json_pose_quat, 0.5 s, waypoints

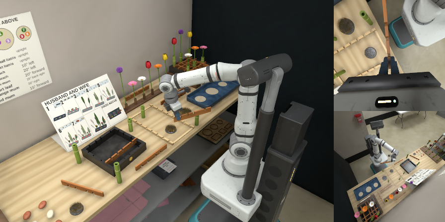R 376 129 180, -10 -23 -97, -92 40 0, 7. Base. Camera -355 990 1034, 55 -59 -58, -74 -67 -2
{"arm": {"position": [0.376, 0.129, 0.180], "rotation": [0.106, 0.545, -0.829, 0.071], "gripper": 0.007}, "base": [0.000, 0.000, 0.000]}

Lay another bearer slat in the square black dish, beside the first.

{"arm": {"position": [0.375, 0.129, 0.180], "gripper": 0.000}, "base": [0.063, 0.000, -0.004]}
